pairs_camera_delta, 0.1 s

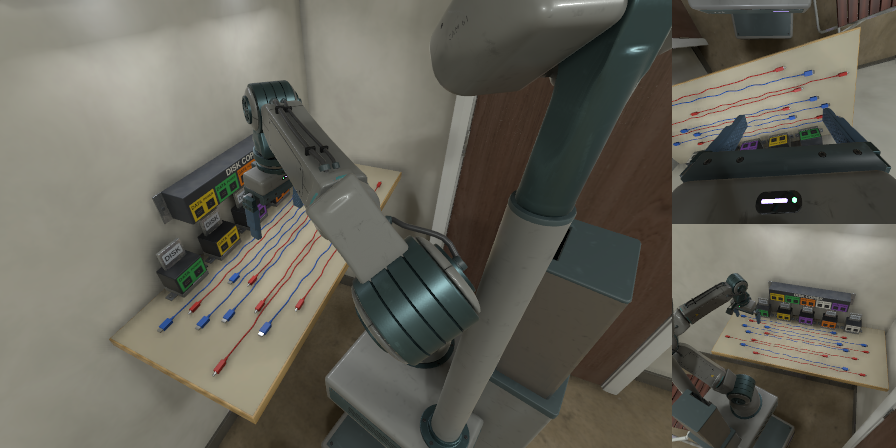R -115 -16 642, -8 73 68, -58 52 -62, 110. Base. Camera 676, -4 -78 -62

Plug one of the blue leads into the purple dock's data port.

position x=+9 y=-25 z=+42 rotation rx=+3.6 ry=-5.4 rz=+1.7 | base forward=+0 left=+0 turn_left=+0.0
